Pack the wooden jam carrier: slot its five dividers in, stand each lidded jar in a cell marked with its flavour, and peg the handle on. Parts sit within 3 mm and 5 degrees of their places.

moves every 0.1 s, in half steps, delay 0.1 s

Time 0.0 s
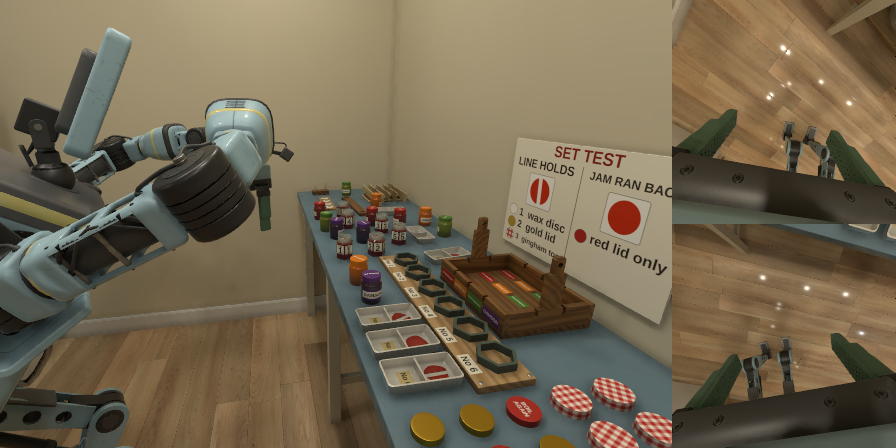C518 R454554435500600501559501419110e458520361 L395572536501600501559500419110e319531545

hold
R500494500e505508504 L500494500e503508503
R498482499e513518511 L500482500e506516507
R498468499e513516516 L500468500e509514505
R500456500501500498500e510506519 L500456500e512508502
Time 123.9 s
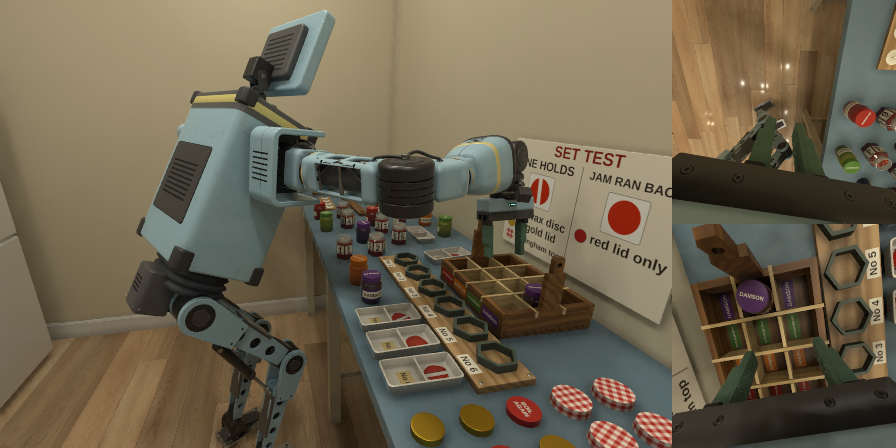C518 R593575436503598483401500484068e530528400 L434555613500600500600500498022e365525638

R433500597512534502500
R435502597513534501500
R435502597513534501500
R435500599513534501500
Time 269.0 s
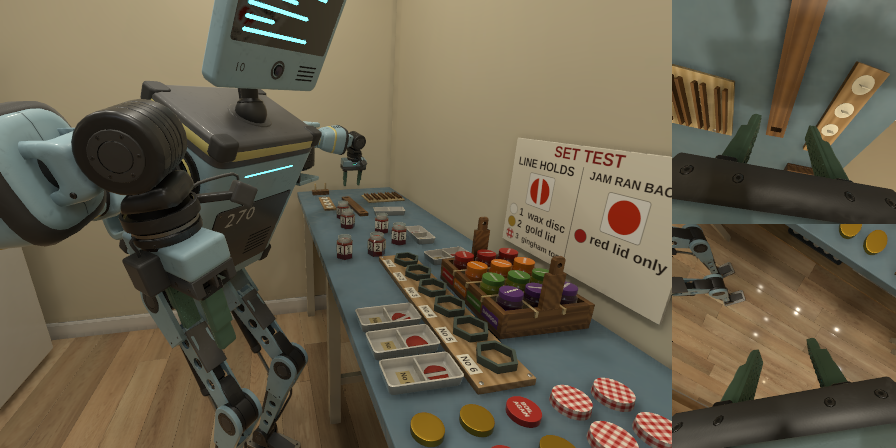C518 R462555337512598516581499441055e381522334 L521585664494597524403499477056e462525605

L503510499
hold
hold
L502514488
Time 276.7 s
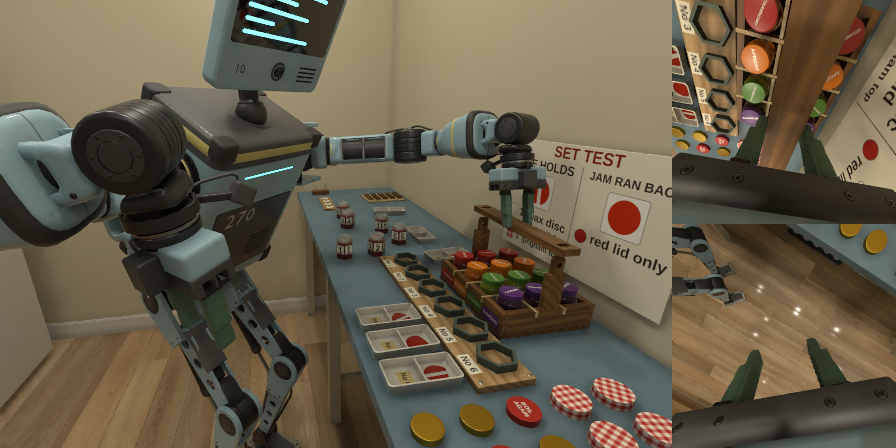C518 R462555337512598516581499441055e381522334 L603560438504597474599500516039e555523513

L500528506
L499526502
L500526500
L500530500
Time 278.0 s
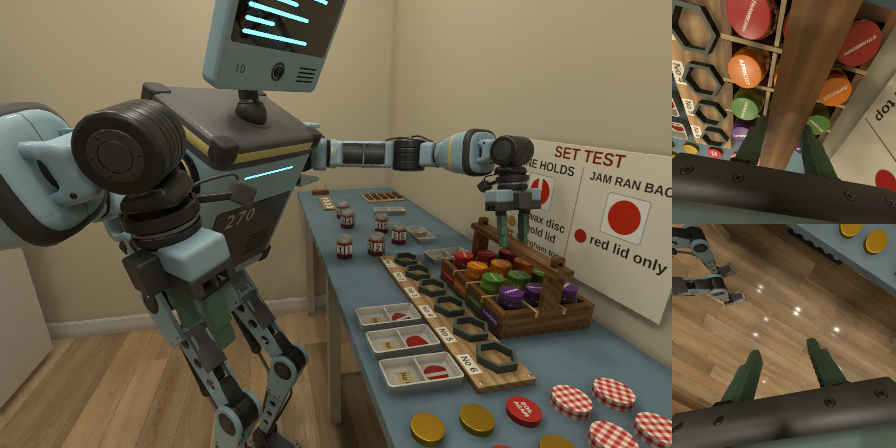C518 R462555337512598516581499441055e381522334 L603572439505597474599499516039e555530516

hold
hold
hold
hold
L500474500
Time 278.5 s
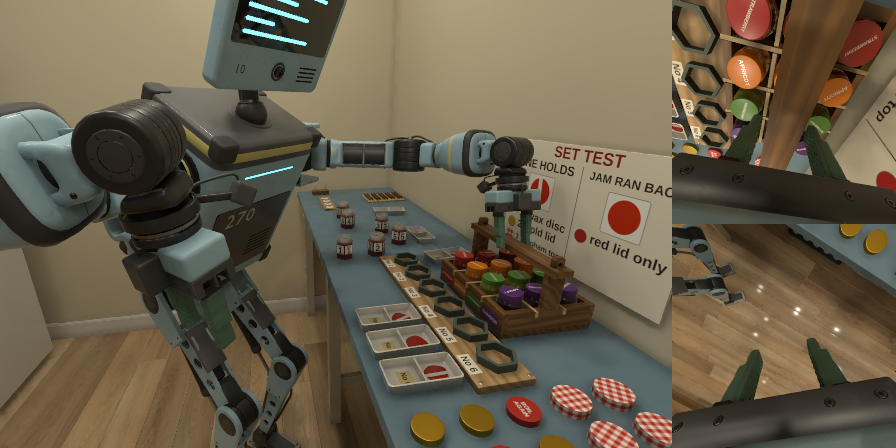C518 R462555337512598516581499441055e381522334 L603573439505597474599499516052e555530516

L499446504
L491432518500504500500
L484438541500508500500
L475462572502512501500e497486576
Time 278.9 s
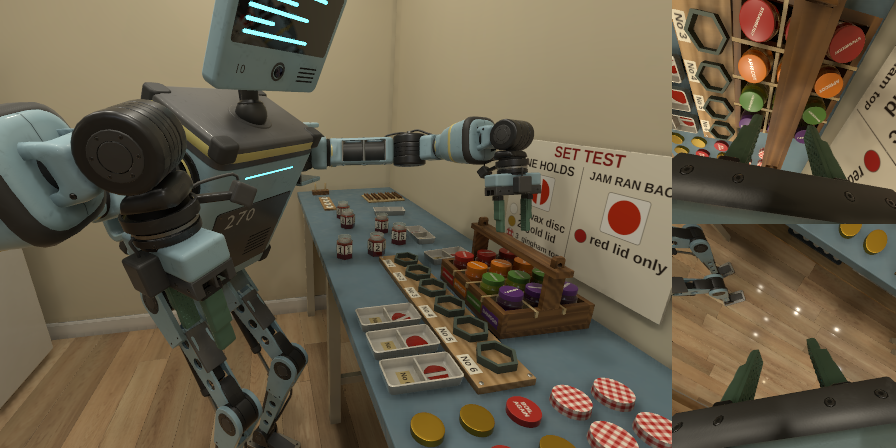C518 R462555337512598516581499441055e381522334 L601562442504596474599499514052e555526517

L466488596502516501500e494498600
L460504605501518503500e486508610
L460510607501520503500
L460508607502520501500
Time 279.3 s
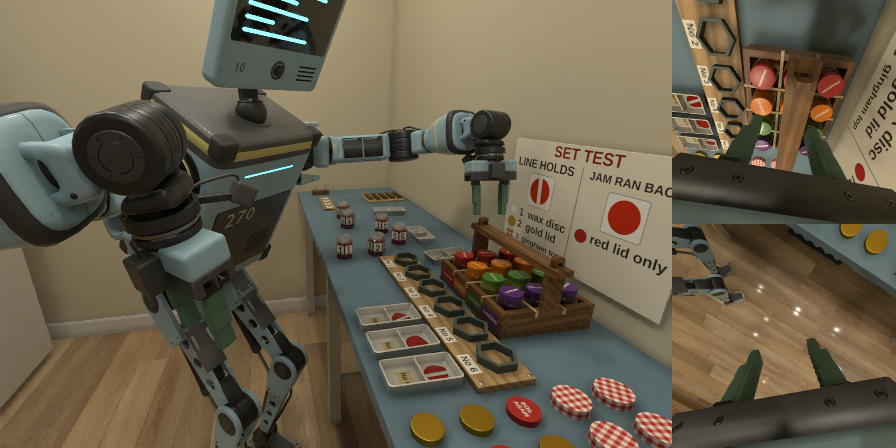C518 R462555337512598516581499441055e381522334 L596559460502597475600499504052e554525537

L460508607504520501500
L460508607504520501500
L460508607502520501500
L460508607502518501500
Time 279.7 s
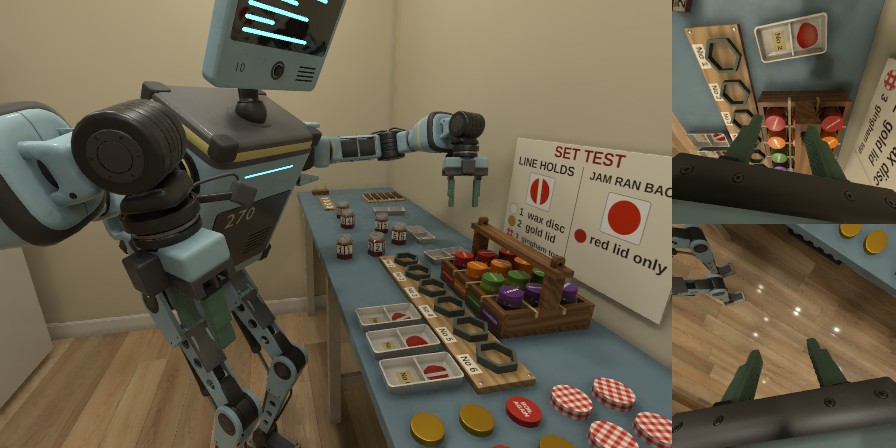C518 R462555337512598516581499441055e381522334 L586561485498597477599499488052e547528558

L460508607501518503500
L462508605502520501500
L462508605502520501500
L460506605502518501500
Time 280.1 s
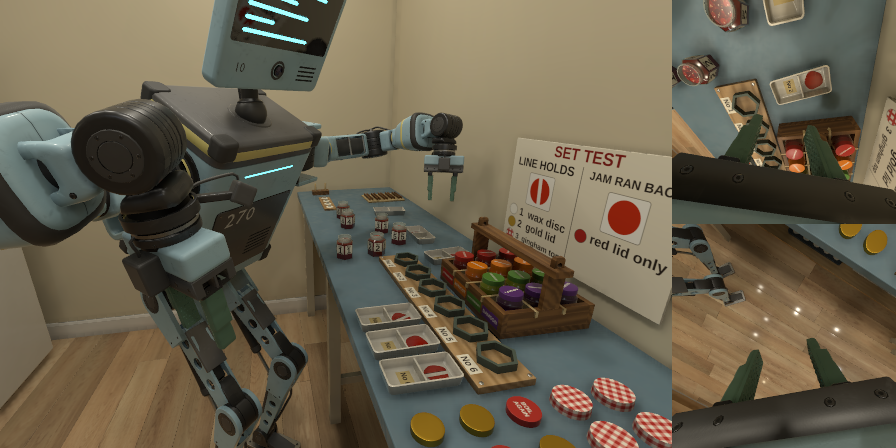C518 R462555337512598516581499441055e381522334 L578562509495597478596499473052e534528577

L462506605502518501500
L462506605502518501500
L462508605502518501500
L463506604502518501500
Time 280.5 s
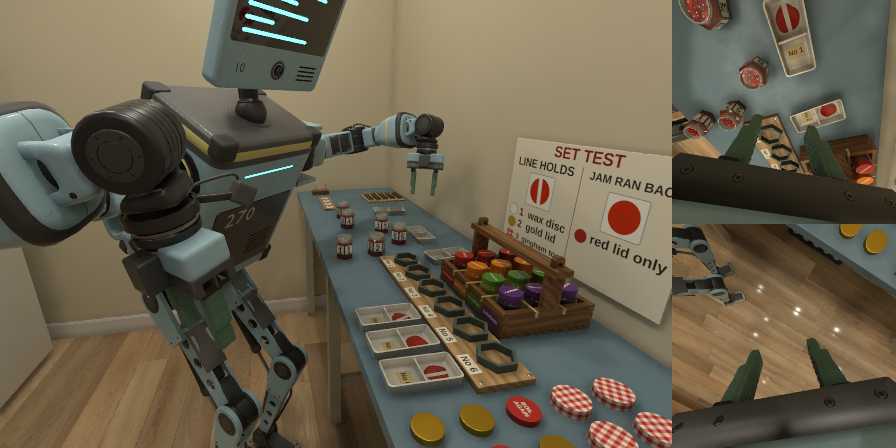C518 R462555337512598516581499441055e381522334 L570564532492598480592499461052e518526591

L462506599503518499500e428494537
L470506579503516499500
L479504556502510501500
L489502530
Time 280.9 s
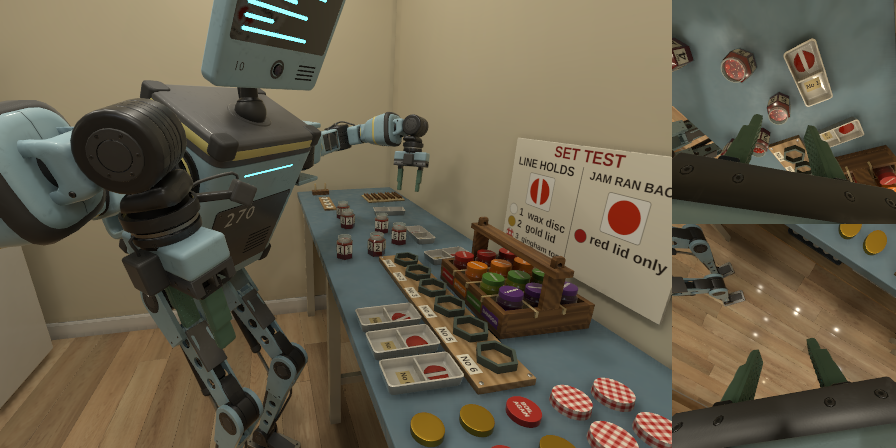C518 R462555337512598516581499441055e381522334 L563565551491598482586499450052e503524599

L498500510502502501500
hold
L501500498500500500500
B500501501
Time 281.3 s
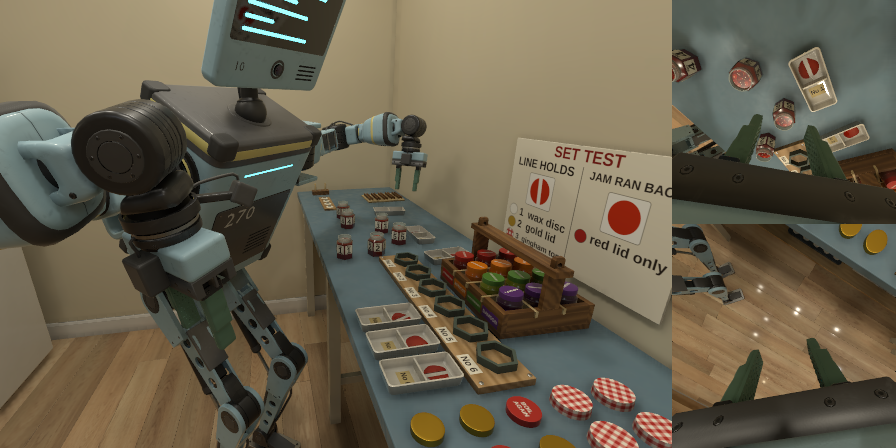C518 R462555337512598516581499441055e381522334 L562565553490598483586500448052e501524600

B497505506
B492512515
B487520524
B483526532
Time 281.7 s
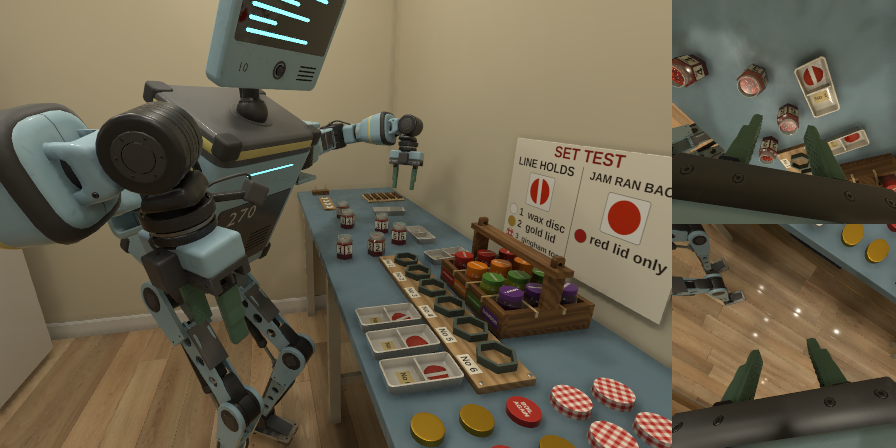C518 R466555342512598516582500443055e384522336 L560565561490598483587500451052e498524604

B481529536
B480529537
B482527533
B486522527
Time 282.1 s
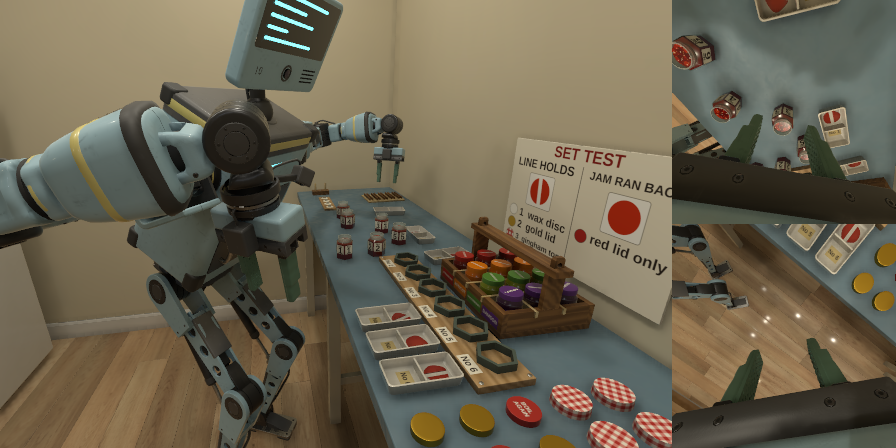C518 R478555362510598517588499452055e398522346 L549565590492598482592500461052e483524625

B490515519
B496506509
hold
hold
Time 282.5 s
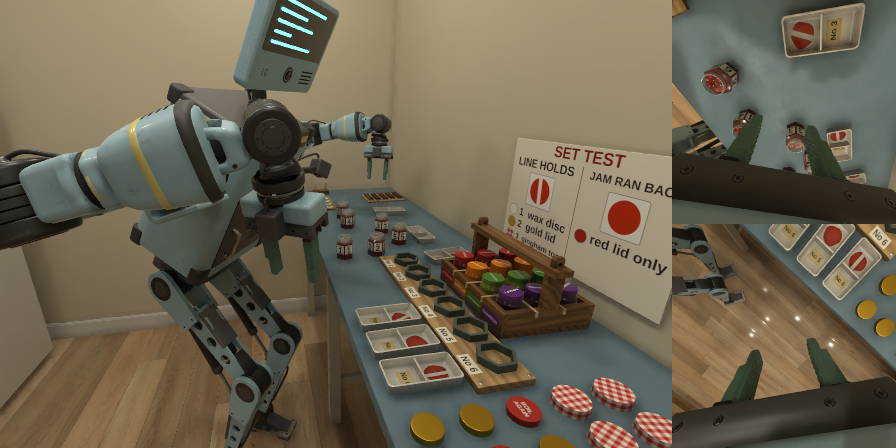C518 R483555372509598517590499457055e405522353 L543565603493598481594500465052e474524637

hold
hold
hold
hold
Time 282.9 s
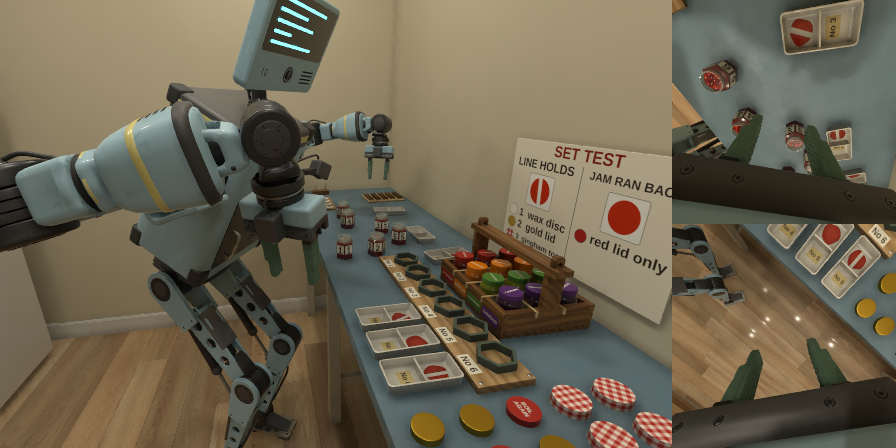C518 R483555371509598518590499456055e405522353 L543565602493598481594500465052e474524636

hold
L487504523505496498478
L473506548512490496500
L460510572519484494500
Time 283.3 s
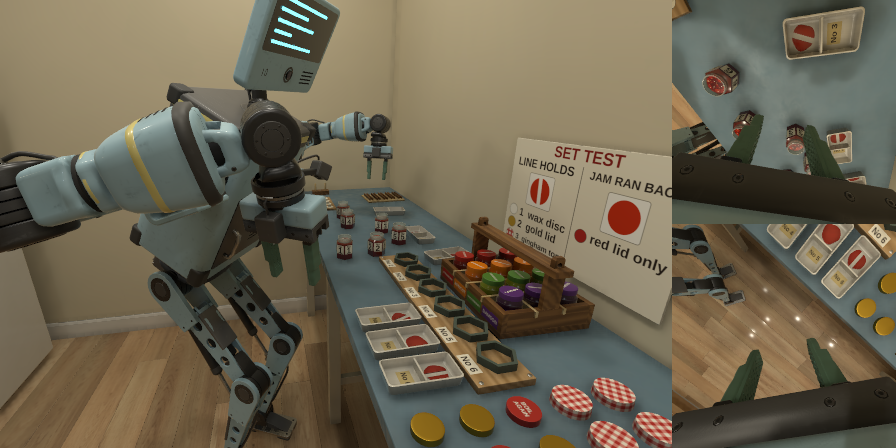C518 R484555371509598518590499456055e405522353 L541566605495599484594500467043e472523637

L450512588522482493500
L444512597524480494500e416494500
L444512598526480495500
L444512598525480497500
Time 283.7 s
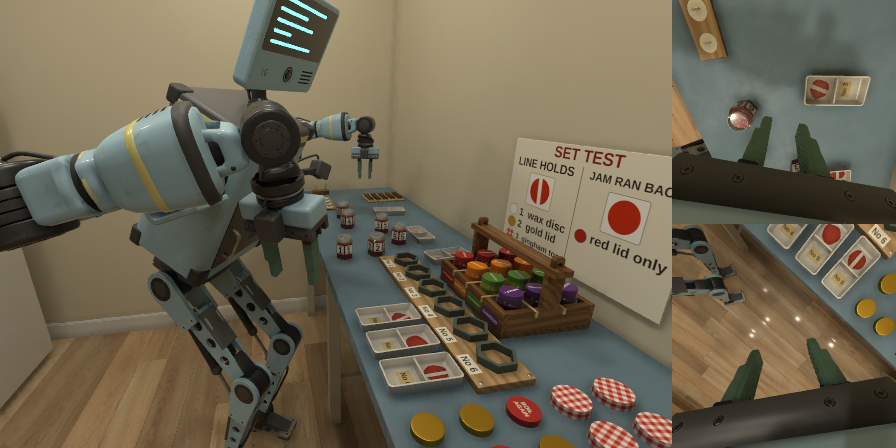C518 R483555371509598518590499456055e405522353 L531568624500600500598500481030e457521637

L442512598526480499500
L444512598526478499500e440490488
L444510598526478499500e449492487
L442510598526480499500e452492486
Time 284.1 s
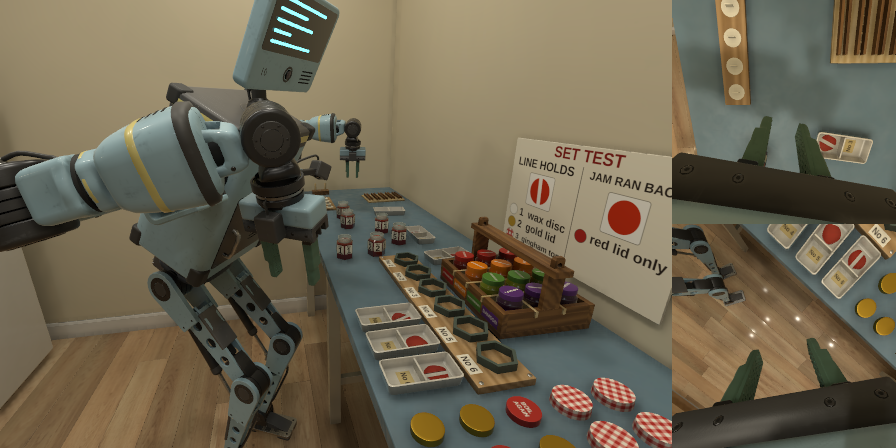C518 R483555371509598518590499456055e405522353 L519571646501598519600500496030e442518635

L440510597527480502500e458490486
L442510598527480502500e468488488
L442510598527480502500e472492489
L440510595526480504500e479494492
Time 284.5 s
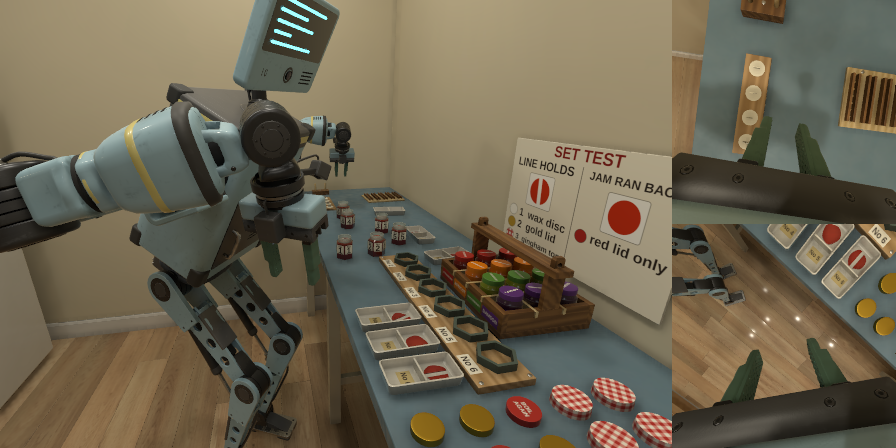C518 R483555371509598518590499456055e405522353 L508573664496594535600500510030e433516633

L438510596526480505500e487496495
L440508595524480505500e494498498
L438508596525478507500e500500500
L439508594525480507500
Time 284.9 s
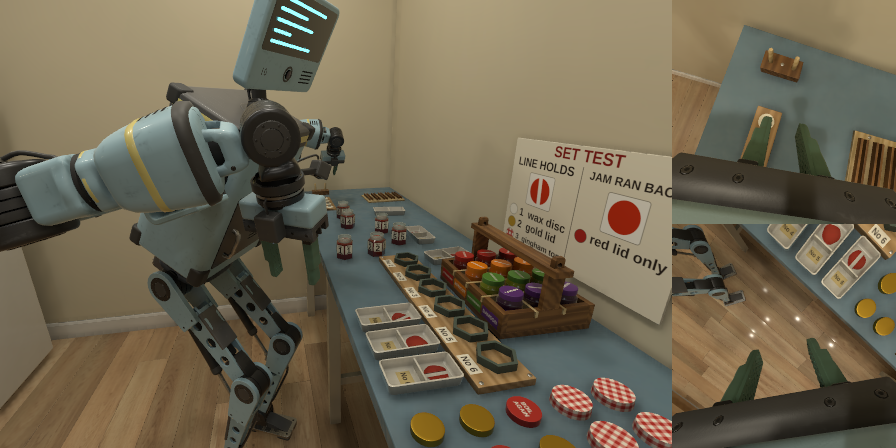C518 R483555371509598518590499456055e405521353 L493576688486584552596500527030e430516631

L441510593524480509500
L447520583522482508500
L458532565517486506500
L474542539511492504500
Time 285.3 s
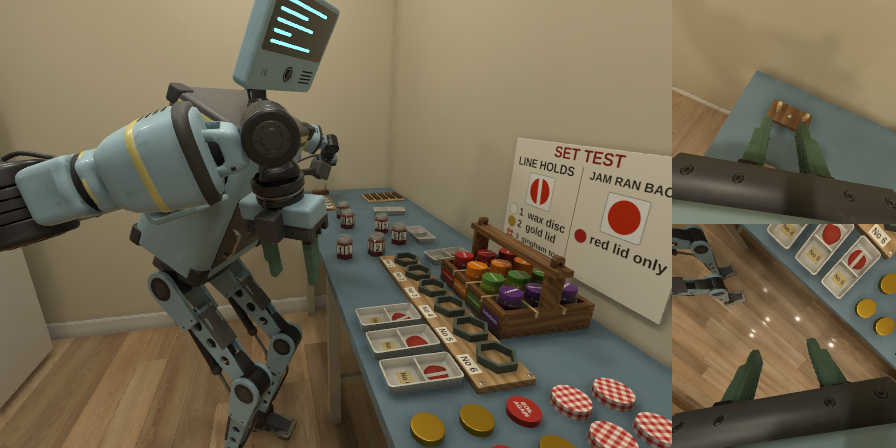C518 R483555371509598518590499456055e405521353 L481579707472573563592500540030e433516633

L492542514
L502528501
hold
hold
